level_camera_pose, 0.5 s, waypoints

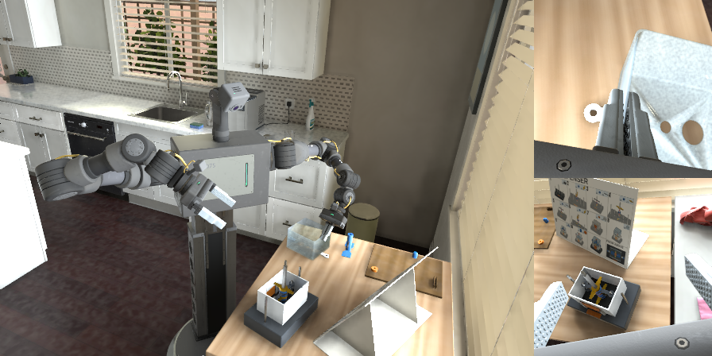R -93 527 899, 81 58 -11, -13 0 -99, 110. L 286 925 1391, -44 73 -52, -76 0 66, 3. Base. Camera 1016, 2 42 91, 100 -4 0
R477632475581558489487500401110 L572731598456573448424500566003 B500500500

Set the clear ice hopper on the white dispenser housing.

L561711580443573463445500584000
